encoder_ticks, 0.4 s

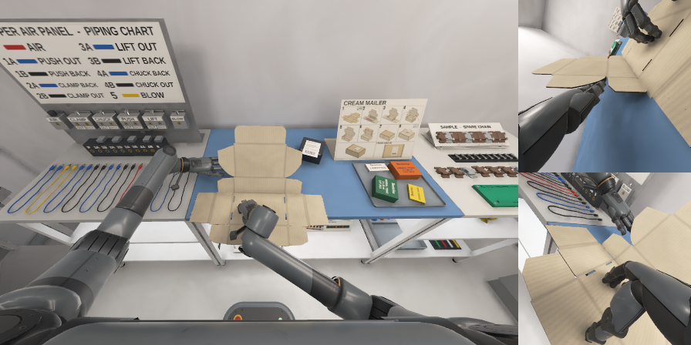R joints 7 15 -56 108 -9 -69 43, 434 48 878, 0 3 -100, 93 36 1, 84, tips 17 -3 123, 28 96 125, 6 99 124, -17 97 121. L joints 29 32 -14 67 92 -60 -97, 670 211 903, 45 -26 -85, -10 94 -33, 29, tips 60 -103 74, 33 -143 97, 6 -153 101, -22 -142 101. Torso joints 763. Base. Head 0 49. Camera 125 -1 1515, 66 0 -75, 0 -100 0
2128,2223,1408,3276,1949,1267,2533,84,17,-3,123,28,96,125,6,99,124,-17,97,121,2383,2413,1885,2806,3098,1370,945,29,60,-103,74,33,-143,97,6,-153,101,-22,-142,101,763,0,0,2048,2047,2601

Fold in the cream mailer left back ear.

2139,2217,1415,3254,1983,1260,2522,88,17,-3,123,28,96,124,6,106,125,-18,97,121,2275,2499,1861,2942,3003,1460,1166,29,58,-103,74,33,-143,97,6,-153,101,-22,-144,97,761,0,0,2048,2046,2601
